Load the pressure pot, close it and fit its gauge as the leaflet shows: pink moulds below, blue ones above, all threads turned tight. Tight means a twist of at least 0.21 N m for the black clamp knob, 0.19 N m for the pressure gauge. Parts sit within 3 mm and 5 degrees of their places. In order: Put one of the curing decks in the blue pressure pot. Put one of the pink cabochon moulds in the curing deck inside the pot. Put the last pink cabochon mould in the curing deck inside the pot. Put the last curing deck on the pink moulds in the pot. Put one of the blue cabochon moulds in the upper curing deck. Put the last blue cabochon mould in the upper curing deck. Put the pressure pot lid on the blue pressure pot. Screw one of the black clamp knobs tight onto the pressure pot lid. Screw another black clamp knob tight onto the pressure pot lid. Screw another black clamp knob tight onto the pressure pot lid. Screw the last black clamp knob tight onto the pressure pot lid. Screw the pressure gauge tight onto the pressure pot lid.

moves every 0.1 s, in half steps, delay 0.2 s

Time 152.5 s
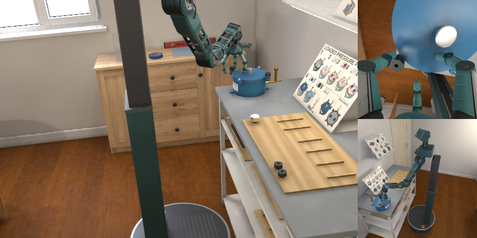C526 R565662723500600500480500402094t500440653i546527652m454526653e524621653

R465500485t500509500
R456500496t500507499
R451502510
R462502519t500498500
R479502527t500495501
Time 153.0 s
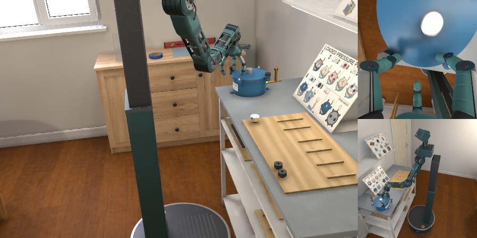C526 R561662717500600500478500402086t500452652i546527652m454526653e521625648

R498502530t500495501
R510500531t500495500
R514500523t500493500
R512498513t500493500
Rt500493500
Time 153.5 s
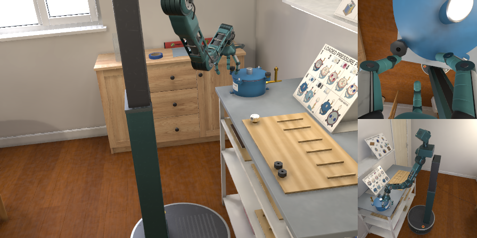C526 R556663724500600500480500402086t500451652i546527652m454526653e520623652

hold
hold
R521500500t500497501
R536500502t500498501
R545500494
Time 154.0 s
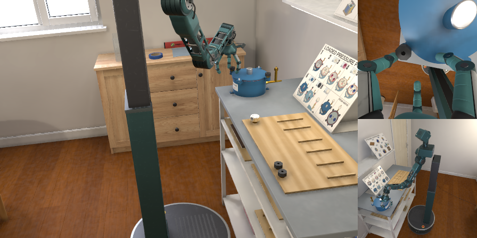C526 R557662726500600500480500402091t500445652i546527652m454526653e521622654

R544500483t500502500
R528502471t500504500
R512500462t500506500
R495500463t500506500
R482500466t500509500
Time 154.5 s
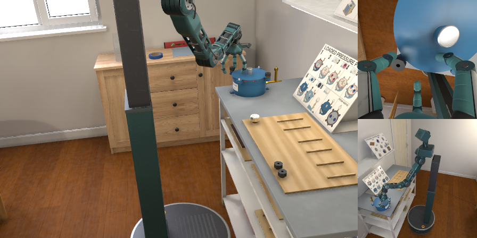C526 R565663724500600500480500402093t500442653i546527652m454526653e525621653

R470500479t500509499
R458502490t500510499
R448502499t500512499
R435502507t500513499
R435500520t500514499
